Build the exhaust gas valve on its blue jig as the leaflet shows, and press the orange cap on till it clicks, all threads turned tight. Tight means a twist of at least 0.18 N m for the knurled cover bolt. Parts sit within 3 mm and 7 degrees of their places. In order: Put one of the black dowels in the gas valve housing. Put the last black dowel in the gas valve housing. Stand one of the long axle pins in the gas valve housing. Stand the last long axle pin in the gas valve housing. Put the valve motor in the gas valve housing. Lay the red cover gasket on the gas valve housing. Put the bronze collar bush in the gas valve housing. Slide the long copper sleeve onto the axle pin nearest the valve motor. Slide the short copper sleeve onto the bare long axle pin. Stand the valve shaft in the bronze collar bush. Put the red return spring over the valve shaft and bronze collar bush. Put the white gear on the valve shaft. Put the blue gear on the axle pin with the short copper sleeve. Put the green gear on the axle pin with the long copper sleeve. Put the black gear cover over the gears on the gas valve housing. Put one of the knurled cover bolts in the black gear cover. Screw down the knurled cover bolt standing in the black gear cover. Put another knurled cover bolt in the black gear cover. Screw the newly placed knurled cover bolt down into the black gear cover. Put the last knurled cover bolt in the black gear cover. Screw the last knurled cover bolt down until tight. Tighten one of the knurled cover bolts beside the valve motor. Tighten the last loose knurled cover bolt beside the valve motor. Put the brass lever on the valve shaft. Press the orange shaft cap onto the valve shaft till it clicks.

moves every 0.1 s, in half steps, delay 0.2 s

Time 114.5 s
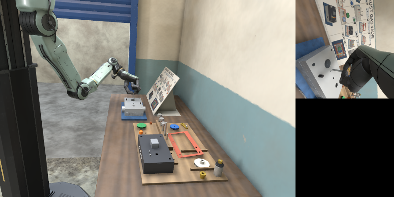C519 R485606575523578442595495530000t523546629i525565631m508552581r486550572e408588524

R498508499
R500506500
hold
hold
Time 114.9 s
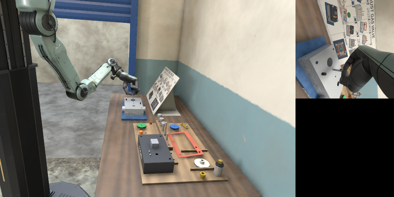C519 R483608575523578442595495531000t523546629i525565631m508552581r486550572e407589523

hold
R503500499500500504500
R504500500499500506500
R505500503498500508500
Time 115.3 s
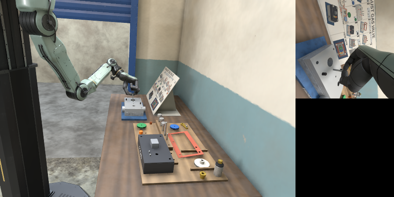C519 R483608575522578442595496531000t523546629i525565631m508552581r486550572e407589523

R505500503498500508500
R504500500498500508500
R503502499498500508500
R504504500499500506500
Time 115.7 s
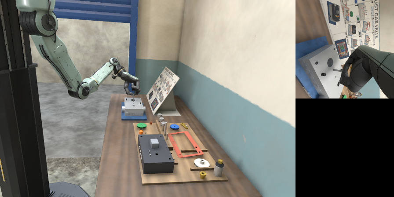C519 R484608575518578441595502530000t523546629i525565631m508552581r486550572e409588524

R503508502
R499512502
R498510499t500502499i501497498m500500501r500499501
R500506500
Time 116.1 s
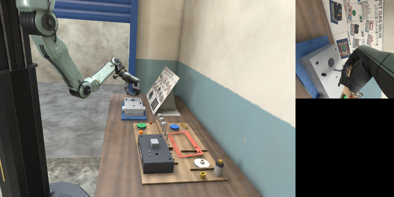C519 R485609575515579440595505530000t523546629i525565631m508552581r486550572e410587525

hold
hold
hold
Rt500501499i500499499
